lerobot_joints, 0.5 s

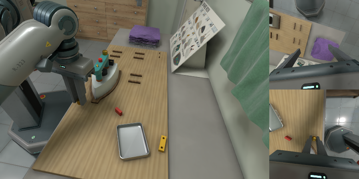R joints -22 78 46 133 98 -115 -18, 329 -505 68, 0 0 -100, -82 57 0, 20. L joints 119 5 -99 61 -61 98 -124, 660 -14 263, 0 0 -100, 0 100 0, 128. Torso joints 539. Base. Camera 393 -882 448, 24 69 -68, 96 -28 6
{"right_j1.pos": -21.6, "right_j2.pos": 77.7, "right_j3.pos": 45.7, "right_j4.pos": 133.0, "right_j5.pos": 97.8, "right_j6.pos": -114.9, "right_j7.pos": -17.6, "right_grip.pos": 15, "left_j1.pos": 119.1, "left_j2.pos": 5.2, "left_j3.pos": -99.3, "left_j4.pos": 61.5, "left_j5.pos": -61.5, "left_j6.pos": 98.4, "left_j7.pos": -124.0, "left_grip.pos": 100, "t1.pos": 539.1, "forward.pos": 0.0, "left.pos": 0.0, "turn_left.pos": 0.0}

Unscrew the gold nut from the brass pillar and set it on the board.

{"right_j1.pos": -31.8, "right_j2.pos": 76.1, "right_j3.pos": 49.6, "right_j4.pos": 133.8, "right_j5.pos": 93.1, "right_j6.pos": -110.1, "right_j7.pos": -15.7, "right_grip.pos": 0, "left_j1.pos": 119.1, "left_j2.pos": 5.2, "left_j3.pos": -99.3, "left_j4.pos": 61.5, "left_j5.pos": -61.5, "left_j6.pos": 98.3, "left_j7.pos": -124.0, "left_grip.pos": 100, "t1.pos": 539.4, "forward.pos": -0.1, "left.pos": 0.0, "turn_left.pos": 0.0}
